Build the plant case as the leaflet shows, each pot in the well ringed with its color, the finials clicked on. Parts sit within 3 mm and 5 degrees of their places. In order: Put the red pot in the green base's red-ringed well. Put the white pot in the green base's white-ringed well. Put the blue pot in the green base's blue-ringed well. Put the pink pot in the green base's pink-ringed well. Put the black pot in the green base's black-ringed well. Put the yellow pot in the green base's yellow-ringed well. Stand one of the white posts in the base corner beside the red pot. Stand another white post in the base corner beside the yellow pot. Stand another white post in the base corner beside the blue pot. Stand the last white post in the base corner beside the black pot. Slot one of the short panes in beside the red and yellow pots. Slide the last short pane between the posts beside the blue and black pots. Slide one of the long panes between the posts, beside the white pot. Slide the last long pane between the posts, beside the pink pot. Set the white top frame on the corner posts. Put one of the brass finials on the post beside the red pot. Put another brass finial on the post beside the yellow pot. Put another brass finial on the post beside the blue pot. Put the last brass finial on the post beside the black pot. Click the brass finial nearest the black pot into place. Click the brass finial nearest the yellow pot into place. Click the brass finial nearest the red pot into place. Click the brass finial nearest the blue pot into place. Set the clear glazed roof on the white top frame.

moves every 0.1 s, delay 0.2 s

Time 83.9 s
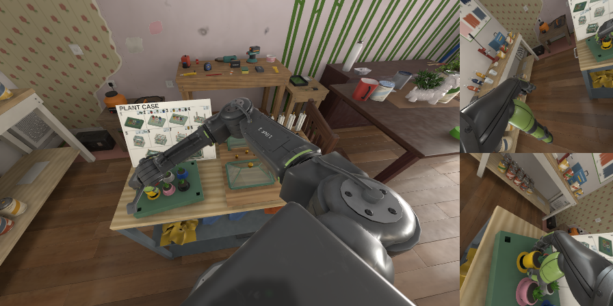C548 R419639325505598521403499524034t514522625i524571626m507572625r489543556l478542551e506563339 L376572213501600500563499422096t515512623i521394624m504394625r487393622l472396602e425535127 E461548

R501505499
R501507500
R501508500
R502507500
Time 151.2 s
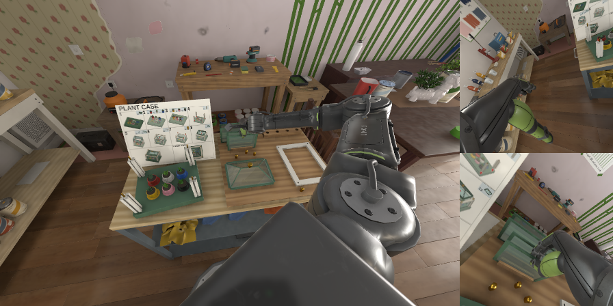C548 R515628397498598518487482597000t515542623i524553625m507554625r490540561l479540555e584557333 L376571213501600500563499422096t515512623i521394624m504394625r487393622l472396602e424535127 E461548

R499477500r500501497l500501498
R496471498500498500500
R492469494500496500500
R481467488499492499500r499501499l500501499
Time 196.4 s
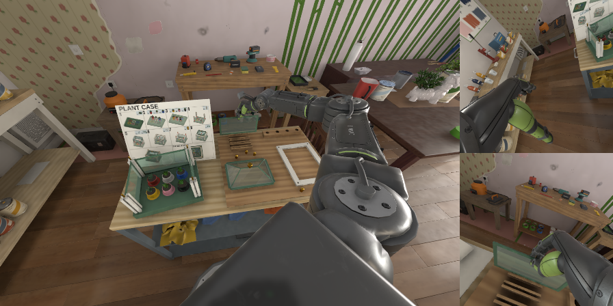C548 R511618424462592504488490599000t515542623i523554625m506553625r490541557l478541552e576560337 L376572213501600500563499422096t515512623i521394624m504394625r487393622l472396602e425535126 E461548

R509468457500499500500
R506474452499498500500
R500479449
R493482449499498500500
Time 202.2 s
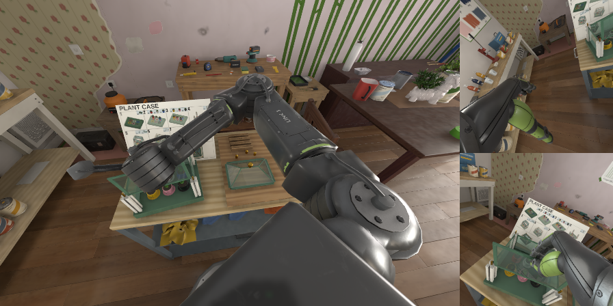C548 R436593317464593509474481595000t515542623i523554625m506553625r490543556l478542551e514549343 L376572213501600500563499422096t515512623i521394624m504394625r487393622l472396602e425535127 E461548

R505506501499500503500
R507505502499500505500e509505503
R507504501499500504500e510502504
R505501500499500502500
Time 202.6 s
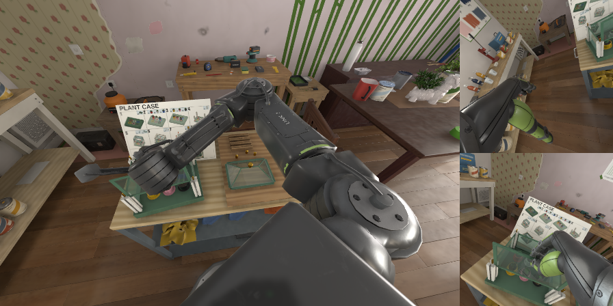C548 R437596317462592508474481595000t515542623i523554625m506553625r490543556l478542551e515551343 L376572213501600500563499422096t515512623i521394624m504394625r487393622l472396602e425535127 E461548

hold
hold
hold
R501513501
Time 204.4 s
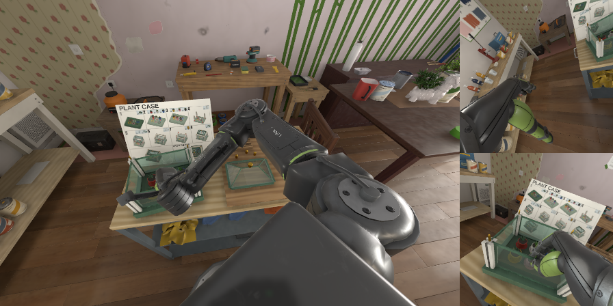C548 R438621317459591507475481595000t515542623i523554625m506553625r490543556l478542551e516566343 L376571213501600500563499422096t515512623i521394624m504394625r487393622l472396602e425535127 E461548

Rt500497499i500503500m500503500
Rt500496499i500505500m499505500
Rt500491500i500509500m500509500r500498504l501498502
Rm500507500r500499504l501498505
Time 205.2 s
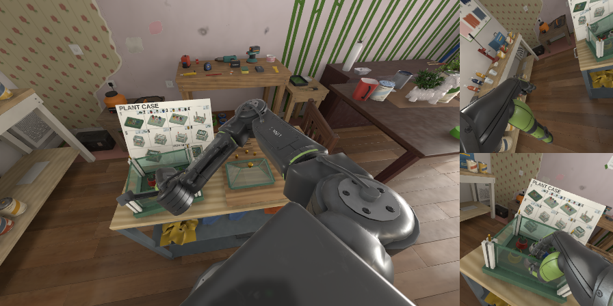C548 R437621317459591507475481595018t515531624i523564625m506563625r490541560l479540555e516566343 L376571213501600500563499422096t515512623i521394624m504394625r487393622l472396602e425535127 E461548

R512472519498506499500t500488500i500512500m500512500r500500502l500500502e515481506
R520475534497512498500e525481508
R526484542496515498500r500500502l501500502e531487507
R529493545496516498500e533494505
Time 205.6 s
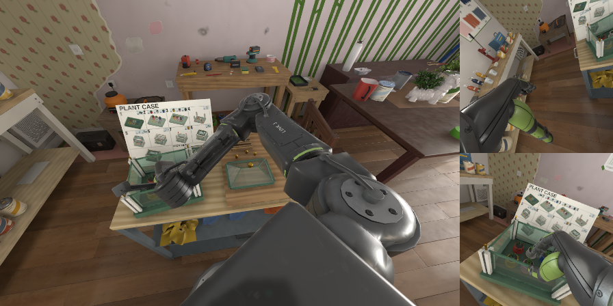C548 R440613321460591508479482596026t515526624i523568625m506568625r490541564l478539557e520561345 L376572213501600500563499422096t515512623i521394624m504394625r487393622l472396602e425535127 E461548

R532500545496516497500m500501500e535497504
R534503543496516497500l500500501e533497502
R536505541497516498500r500499500e532499500
R537507539497516498500e532500499
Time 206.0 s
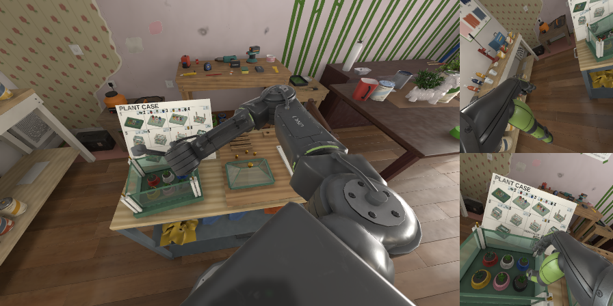C548 R452610340466593511501489599040t515520624i523574625m506574625r490541566l479539559e534557347 L376572213501600500563499422096t515512623i521394624m504394625r487393622l472396602e425535127 E461548

R540508537496517497500e531500498
R542509535496517497500e528502496
R544509532496516497500e528500495
R545510529496516497500
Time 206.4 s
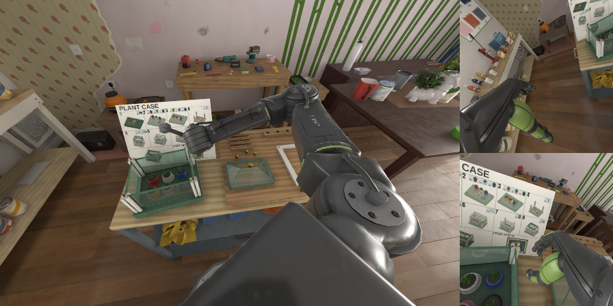C548 R468613358472595513525494597040t515519624i523574625m506574625r490540566l478539560e548556346 L376571213501600500563499422096t515512623i521394624m504394625r487393622l472396602e425535127 E461548

R547512526496517497500
R548511522497517498500
R550512519497516498500
R551512515496516497500e527499490
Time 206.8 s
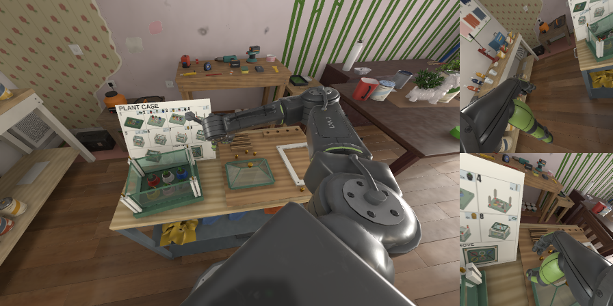C548 R488618371479597513548499588040t515519624i523574625m506574625r490540566l478539560e561557344 L376571213501600500563499422096t515512623i521394624m504394625r487393622l472396602e425535127 E461548

R552512512496516497500e523497490
R552512509496516497500
R553513505496516497500
R553513502496516497500
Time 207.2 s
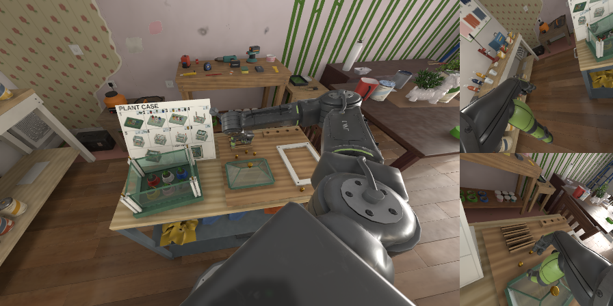C548 R510623378486598512568501573040t515519624i523574625m506574625r490540566l478539560e572557339 L376571213501600500563499422096t515512623i521394624m504394625r487393622l472396602e425535127 E461548

R553513499496516497500
R552513496496516498500
R552513493496516497500
R551512491496516497500
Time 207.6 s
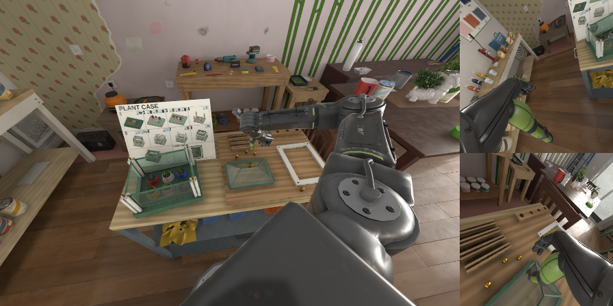C548 R533629379492599508584502554040t515519624i523574625m506574625r490540566l478539560e583558333 L376571213501600500563499422096t515512623i521394624m504394625r487393622l472396602e424535127 E461548

R549512490497515497500
R545511489497514498500
R538508489497512498500
R530505491497510498500
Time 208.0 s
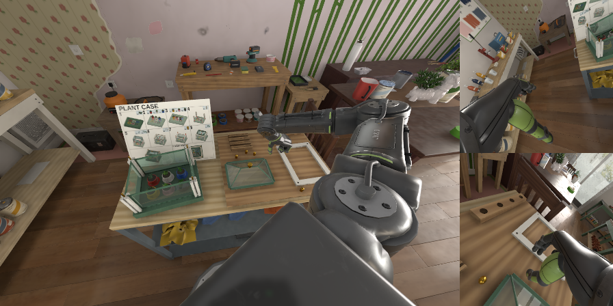C548 R556635376497600504595501533040t515519624i523574625m506574625r490540566l478539560e591557327 L376571213501600500563499422096t515512623i521394624m504394625r487393622l472396602e424535127 E461548

R520503493498507499500
R513502496499504499500
R506500498
hold
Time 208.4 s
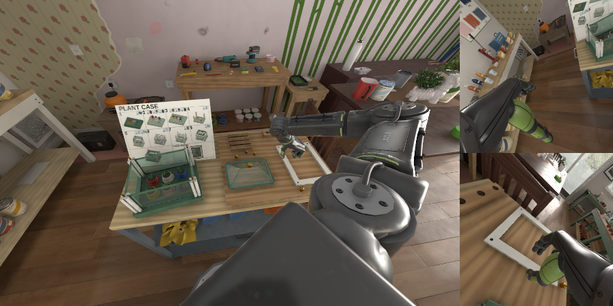C548 R570638372499600500598501518040t515519624i523574625m506574625r490540566l478539560e596556322 L376571213501600500563499422096t515512623i521394624m504394625r487393622l472396602e424535127 E461548

R499499500
hold
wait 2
R498499500
hold
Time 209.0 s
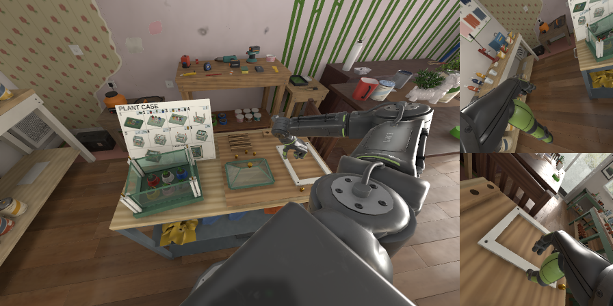C548 R572639371500600500599500516040t515519624i523574625m506574625r490540566l478539560e597556322 L376571213501600500563499422096t515512623i521394624m504394625r487393622l472396602e424535127 E461548

R498500500
hold
hold
R500499500
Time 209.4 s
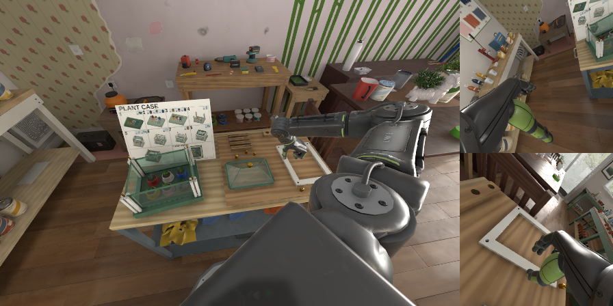C548 R571639371500600500599500517040t515519624i523574625m506574625r490540566l478539560e596556322 L376571213501600500563499422096t515512623i521394624m504394625r487393622l472396602e424535127 E461548

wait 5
R500508500
R499517500
R499521500
R500522500
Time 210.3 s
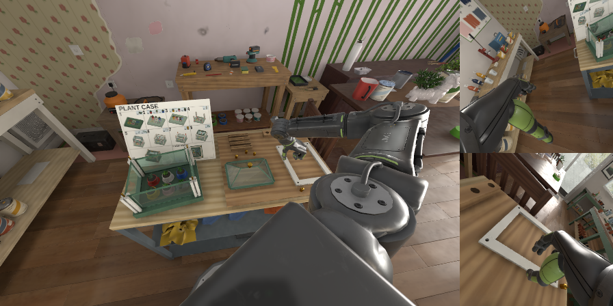C548 R571641371500600500599500516040t515519624i523574625m506574625r490540566l478539560e596556322 L376571213501600500563499422096t515512623i521394624m504394625r487393622l472396602e424535127 E461548

R500518500
R499513500
R500506500
R500501500
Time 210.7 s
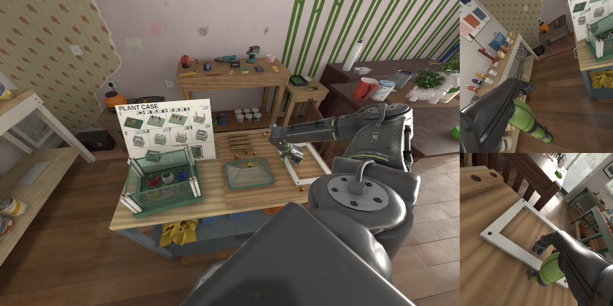C548 R571650371500600500599500517040t515519624i523574625m506574625r490540566l478539560e593558325 L376571213501600500563499422096t515512623i521394624m504394625r487393622l472396602e424535127 E461548

hold
Rt500506500i500495500m500494500
Rt500512500i500489500m500488500
Ri500488500m500488500
R500501500500501500500t501512500i500489500m500493500
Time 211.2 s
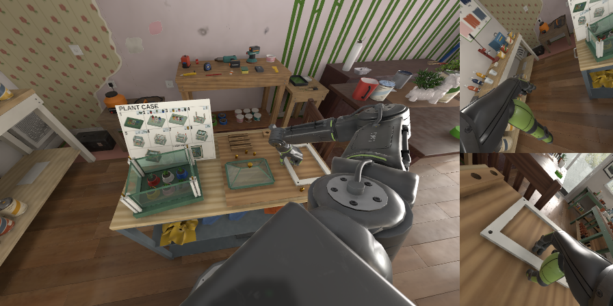C548 R571651372500600500599500517039t515519624i523574625m506573625r490540566l478539560e592559326 L376571213501600500563499422096t515512623i521394624m504394625r487393622l472396602e424535127 E461548

Rt501507498i500499499m500498498r500500499l500500499
Rt502516495i499497498m499495497r500500497l501500497
Rt503522491i498493496m499492495
Rt503520493r500500497
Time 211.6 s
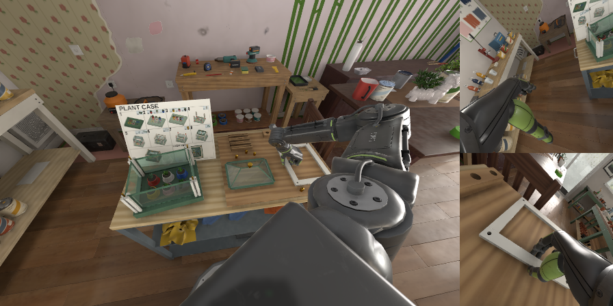C548 R571651372500600500599500516021t514527625i524563626m507564626r490540566l478539560e592559326 L376571213501600500563499422096t515512623i521394624m504394625r487393622l472396602e425535127 E461548

Rt503521493i499488497m500488496r500500497l501500498
Rl501500498
Rt502521493r500500497l500500498
R500498500r500500497l500500498
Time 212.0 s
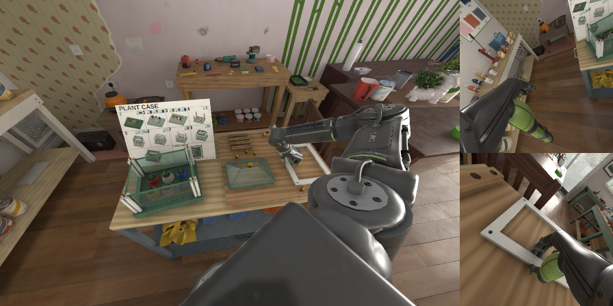C548 R571651372500600500599500516019t515530624i523564624m506564624r490540562l479539556e592559326 L376571213501600500563499422096t515512623i521394624m504394625r487393622l472396602e424535127 E461548

R499489500
R498476500500499500500r500501497l500501498
R491465497500496500500
R482458493501494500500
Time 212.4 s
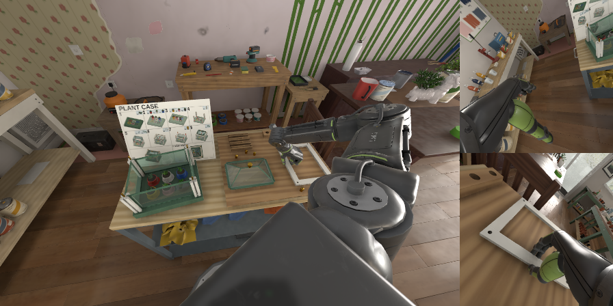C548 R571649371500600500599500516019t515529624i524563625m507563625r490540559l479539554e593558325 L376571213501600500563499422096t515512623i521394624m504394625r487393622l472396602e424535127 E461548

R472458489501490500500r499501499l500501499
R465461486500487499500
R461466485500486499500
R458471484501485499500r500502499l500501499
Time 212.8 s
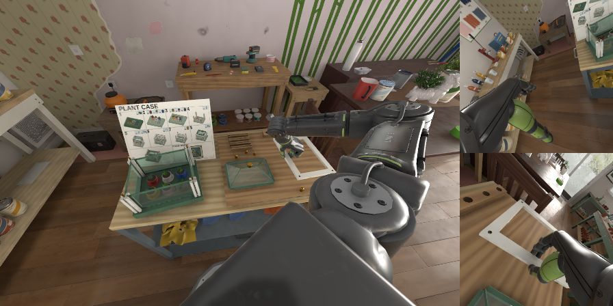C548 R564633369499600501597500525019t515530624i524563625m507564625r490541557l479541552e596555322 L376571213501600500563499422096t515512623i521394624m504394625r487393622l472396602e424535127 E461548

R456474483501484499500
R455476483500484499500e482499518 Le500500500
R454478482500484499500e477498521
R454479482501483500500e474498521
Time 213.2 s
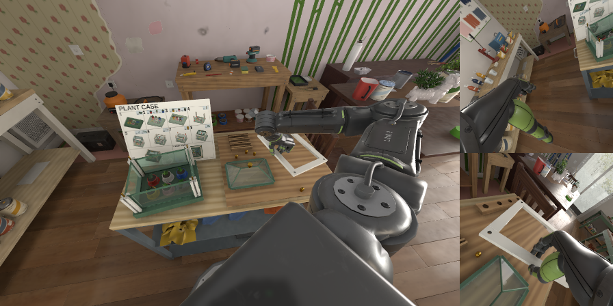C548 R546620361501600502589498546019t514530624i524563625m507564625r490542556l478542551e593555325 L376571213501600500563499422096t515512623i521394624m504394625r487393622l472396602e424535127 E461548

R454482481500483500500e469498522
R453483482500483500500e463493524
R452485482501483499500e458488523 Le500500500
R452487481501482499500e454484521
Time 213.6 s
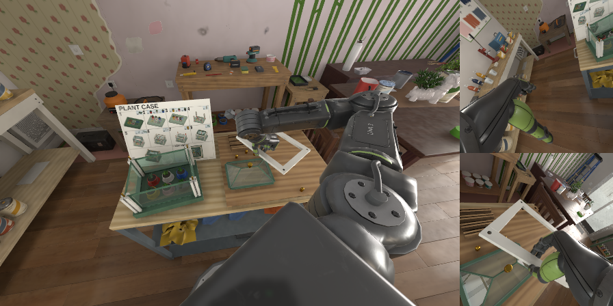C548 R526611353501600503574497567019t514530624i524563625m507564625r490543556l478542551e582554334 L376571213501600500563499422096t515512623i521394624m504394625r487393622l472396602e424535127 E461548

R451488481500482500500e452479517
R451489480500482500500e450470513
R452491480500482500500e447467507
R452492481501483500500e445464501
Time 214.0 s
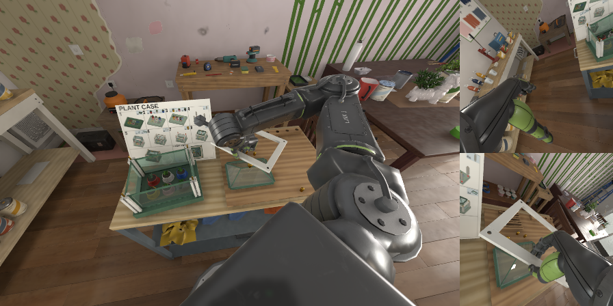C548 R504605345501600504553496585019t514530624i524563625m507564625r490543556l478542551e562547343 L376571213501600500563499422096t515512623i521394624m504394625r487393622l472396602e425535127 E461548

R452494481501483500500e447464496
R452495481501482500500e450475493
R452497480500481500500e455489493
R452499480500482500500e457497493
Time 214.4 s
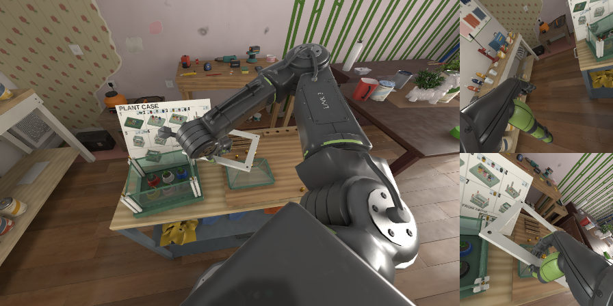C548 R483602336500600506529495596019t514530624i524563625m507564625r490543556l478542551e539532344 L376572213501600500563499422096t515512623i521394624m504394625r487393622l472396602e425535127 E461548

R452501481501482500500e459501492
R452504482501482500500t503521493i498489496m499488494e461502490
R455506482501483500500e465504490
R460507483501484501500e469506490
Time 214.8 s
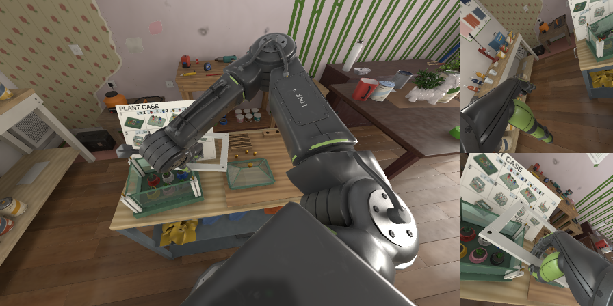C548 R461602327500600506502494600019t514530624i524563625m507564625r490543556l478542551e519529341 L376572213501600500563499422096t515512623i521394624m504394625r487393622l472396602e425535127 E461548

R467508486500487501500e475506491
R475508490500490500500
R483506493501493501500
R489504496501495501500e493509499
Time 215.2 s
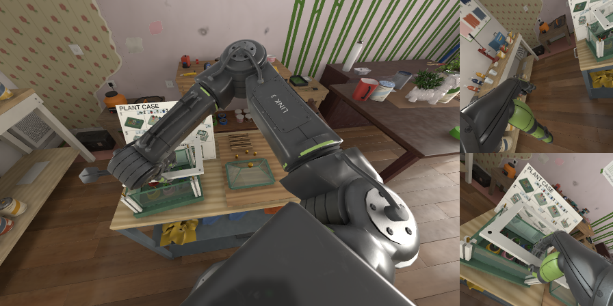C548 R443605320499600507478493597018t515530624i523563625m507563625r490543556l478542551e506531337 L376572213501600500563499422096t515512623i521394624m504394625r487393622l472396602e425535127 E461548

R496502498e497509501
R500499499
hold
hold
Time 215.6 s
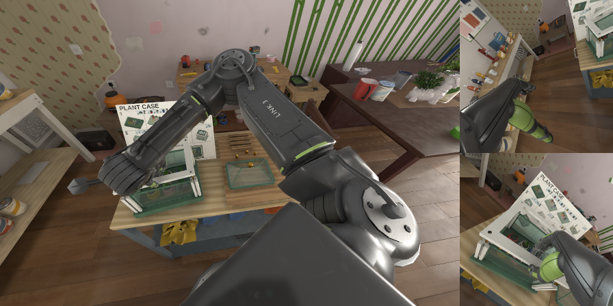C548 R437608318498600507471493595019t515530624i523563625m507563625r490543556l478542551e502535336 L376572213501600500563499422096t515512623i521394624m504394625r487393622l472396602e425535127 E461548

hold
hold
R503499500
hold
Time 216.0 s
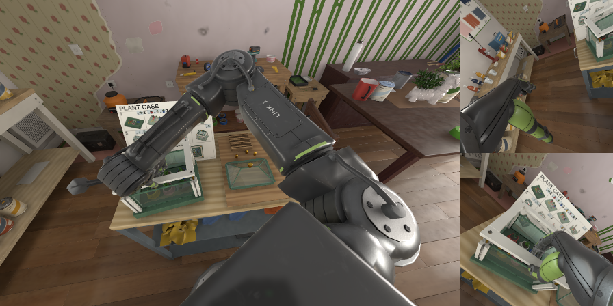C548 R437608318498600507471493595019t515530624i523563625m507563625r490543556l478542551e502535336 L376572213501600500563499422096t515512623i521394624m504394625r487393622l472396602e425535127 E461548

R503498500
hold
hold
hold
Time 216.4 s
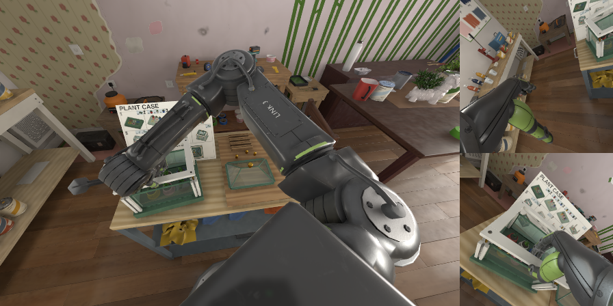C548 R437608318498600507471493595019t515530624i523563625m507563625r490543556l478542551e502535336 L376572213501600500563499422096t515512623i521394624m504394625r487393622l472396602e425535127 E461548

hold
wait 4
R501504500
R501508500
R501507500
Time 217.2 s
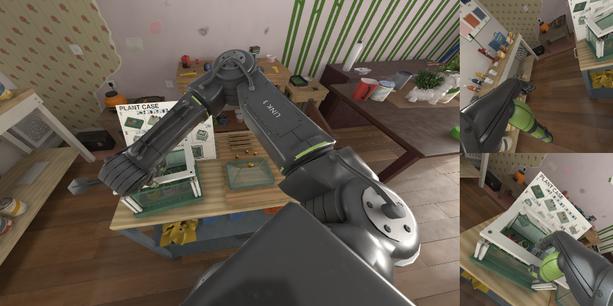C548 R437608318498600507471492595019t515530624i523563625m507563625r490543556l478542551e502535336 L376572213501600500563499422096t515512623i521394624m504394625r487393622l472396602e425535127 E461548

R501504501
R501504500
R502506500
R502510500
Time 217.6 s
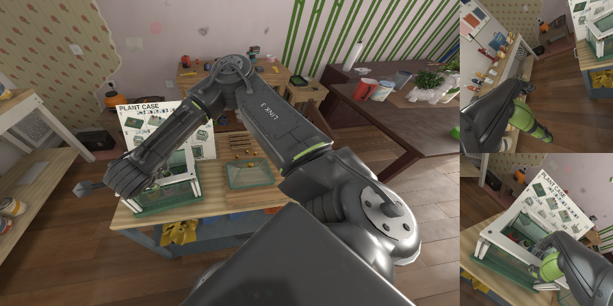C548 R437611318498600507471492595019t515530624i523563625m507563625r490543556l478542551e501537336 L376572213501600500563499422096t515512623i521394624m504394625r487393622l472396602e425535127 E461548

R501512500
R501510500t502521494
R502506500
hold
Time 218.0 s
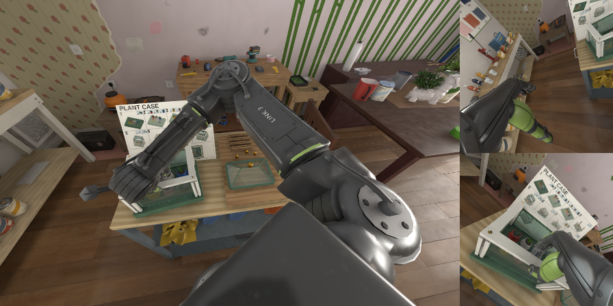C548 R437616318498600507471493595019t515530624i523563625m507563625r490543556l478542551e501540336 L376572213501600500563499422096t515512623i521394624m504394625r487393622l472396602e425535127 E461548

hold
R501500500t501516495i499491497m499491496
Rt500505499i500497499m500497499
Rt500499500i500501500m500501500
Rt500497500i500503500m500503500
Rt500495500i500505500m500505500
Rt500493500i500508500m500509500r500500503l501498502
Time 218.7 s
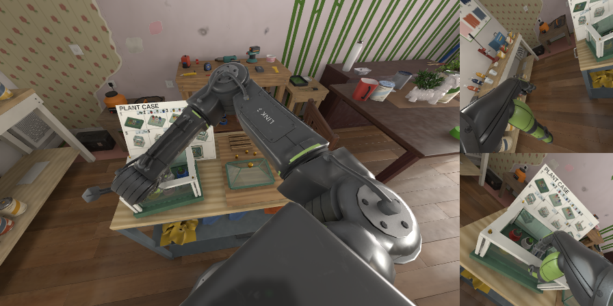C548 R437617318498600507471492595021t515528624i524564625m507564625r490543556l478542551e500541336 L376572213501600500563499422096t515512623i521394624m504394625r487393622l472396602e425535127 E461548

Ri500506500m500506500r500499504l500499503
Rt501497500r500498507l501498506
R502497500l500499503
R502487501r500500503l501498503e503490500
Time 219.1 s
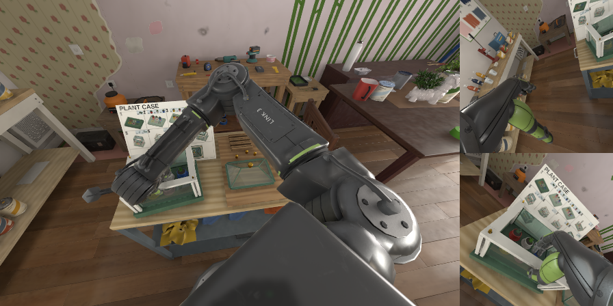C548 R437617318498600507471492595035t514522624i523571625m507572625r490542558l478541553e500541336 L376572213501600500563499422096t515512623i521394624m504394625r487393622l472396602e425535127 E461548

R502476505499498500500r500500502l501499503e509483501
R504471518499494500500r500500502e523481507
R507472534499491500500r500499503l500500502e538483513
R512479545499488500500t500508499i500497500m500497499r500499501e547489515
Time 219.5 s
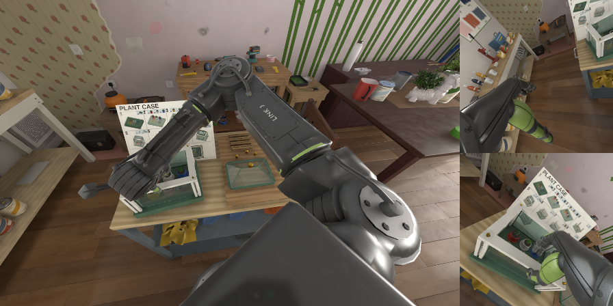C548 R437612319498600507470493595036t515521624i523572625m506572625r490541563l479539557e502537336 L376572213501600500563499422096t515512623i521394624m504394625r487393622l472396602e425535127 E461548

R515488549499486499500t500503500m500497500r500500501e549496514
R518494550500485499500t500510498i500496499m500495499r500500499l500501499e551501512
R521498549500485500500t500499501i500499501m500499501r500500501l500500501e551505509
R526501546499485500500t500508498i500496499m500497499r500500499l500500499e550506505
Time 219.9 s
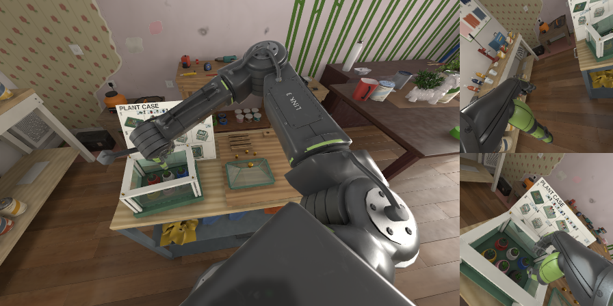C548 R441603337498600505454495588030t515525624i523570625m506570625r490540566l479539559e521532342 L376571213501600500563499422096t515512623i521394624m504394625r487393622l472396602e425535127 E461548

R530503543499485500500t500496501i500501501m500501501r500500501l500500501
R534506540500485500500i500501500
R537509537500485499500m500502501
R541512533499485499500
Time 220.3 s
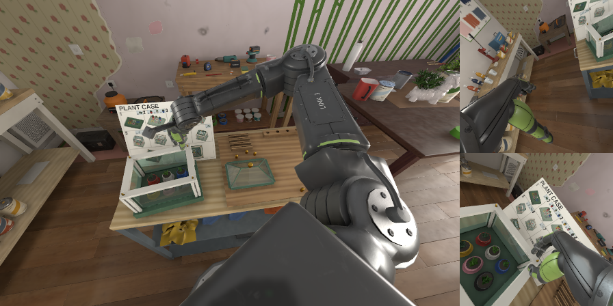C548 R452604357498600504435496576022t515530623i523567625m506567624r490540565l478539559e543535345 L376572213501600500563499422096t515512623i521394624m504394625r487393622l472396602e425535127 E461548

R543514529499486500500e538510492
R545516525500486500500e537511490
R545518520500486499500
R545522515500486499500
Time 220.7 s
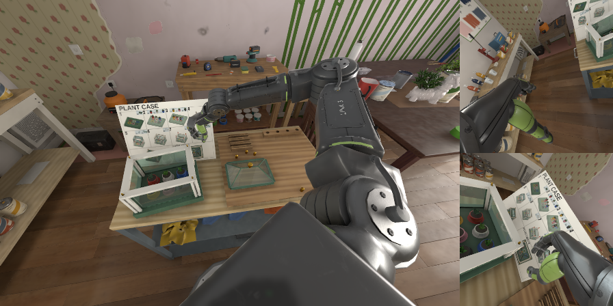C548 R469609372498600502420498560030t515525624i523569625m506569625r490540566l478539560e562540342 L376571213501600500563499422096t515512623i521394624m504394625r487393622l472396602e425535127 E461548

R545524513500486499500
R544528510500487499500
R541531506500488499500
R535533504500490499500
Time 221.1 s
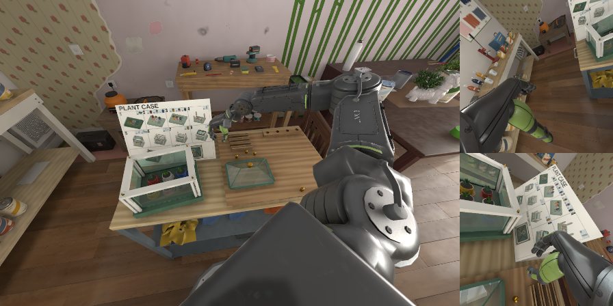C548 R488619380499600501409499542030t515525624i523569625m506569625r490540566l478539560e575547338 L376571213501600500563499422096t515512623i521394624m504394625r487393622l472396602e425535127 E461548

R529532502500492499500
R520527501500494500500
R513520500500496500500
R506511500
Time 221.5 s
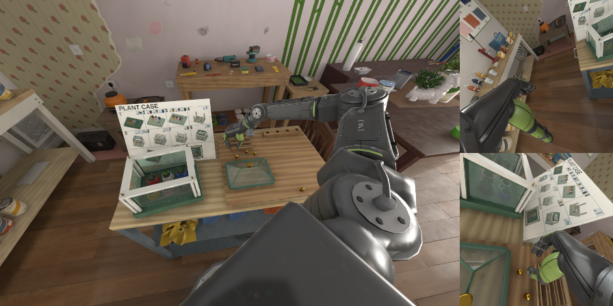C548 R504633382500600500404500528030t515525624i523569625m506569625r490540566l478539560e581554335 L376571213501600500563499422096t515512623i521394624m504394625r487393622l472396602e424535127 E461548

R501503500500499500500
hold
hold
hold
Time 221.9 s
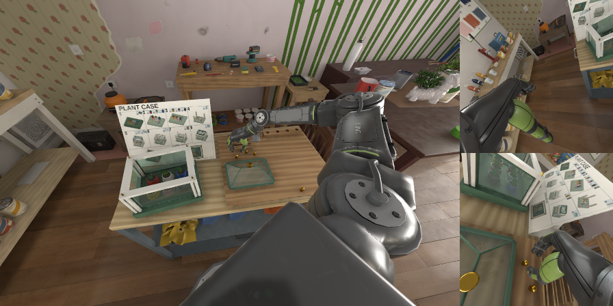C548 R507639382500600500403500524030t515525624i523569625m506569625r490540566l478539560e581556334 L376571213501600500563499422096t515512623i521394624m504394625r487393622l472396602e424535127 E461548

hold
R499499499
hold
R499499499
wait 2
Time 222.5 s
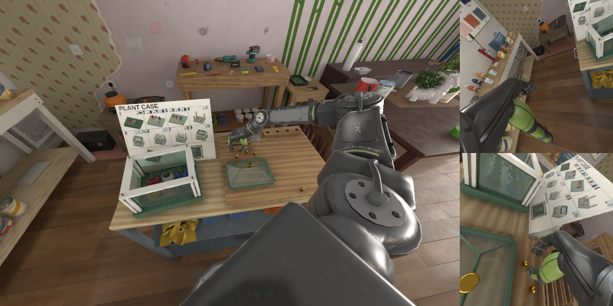C548 R507639382500600500403500524030t515525624i523569625m506569625r490540566l478539560e581556335 L376571213501600500563499422096t515512623i521394624m504394625r487393622l472396602e424535127 E461548

hold
R500512500500500499500
R501525500
R501527500
R501521500
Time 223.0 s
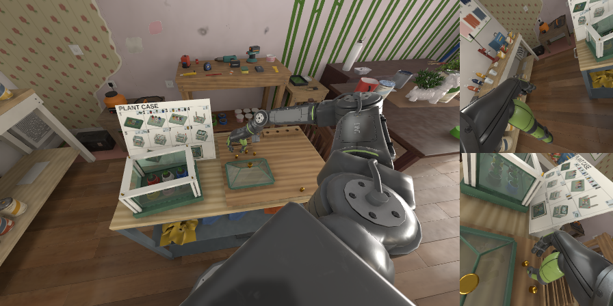C548 R507641382501600500403501524030t515525624i523569625m506569625r490540566l478539560e580557335 L376571213501600500563499422096t515512623i521394624m504394625r487393622l472396602e424535127 E461548

R500511500
hold
hold
Rt500506500i500494500m500494500
